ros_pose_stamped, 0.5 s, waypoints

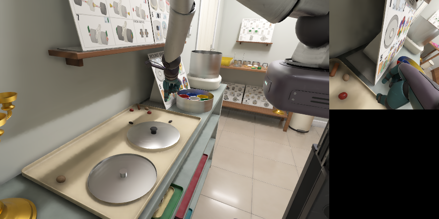R 552 -181 84, 8 2 -100, 22 -97 0, 15, tips 15 26 124, 16 68 125, 7 43 74, -10 41 64, -22 39 59. Base. Camera 199 620 400, 38 -84 -40, -90 -43 4
pose: {position: {x: 0.5522, y: -0.1814, z: 0.0844}, orientation: {x: -0.993, y: -0.112, z: -0.043, w: 0.005}}
gripper: {position: 0.0152}
thumb: {thumb_x: 0.0148, thumb_y: 0.0255, thumb_z: 0.1243}
index: {index_x: 0.0155, index_y: 0.0680, index_z: 0.1254}
middle: {middle_x: 0.0066, middle_y: 0.0434, middle_z: 0.0735}
ring: {ring_x: -0.0096, ring_y: 0.0405, ring_z: 0.0642}
little: {little_x: -0.0217, little_y: 0.0391, little_z: 0.0586}
base: {forward: 0.0000, left: 0.0000, turn_left: 0.000}

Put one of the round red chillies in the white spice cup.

pose: {position: {x: 0.5985, y: -0.1241, z: 0.0755}, orientation: {x: -0.994, y: -0.108, z: 0.002, w: 0.000}}
gripper: {position: 0.0164}
thumb: {thumb_x: 0.0149, thumb_y: 0.0246, thumb_z: 0.1243}
index: {index_x: 0.0154, index_y: 0.0688, index_z: 0.1255}
middle: {middle_x: 0.0066, middle_y: 0.0432, middle_z: 0.0745}
ring: {ring_x: -0.0096, ring_y: 0.0404, ring_z: 0.0652}
little: {little_x: -0.0216, little_y: 0.0391, little_z: 0.0598}
base: {forward: -0.0001, left: -0.0001, turn_left: 0.000}
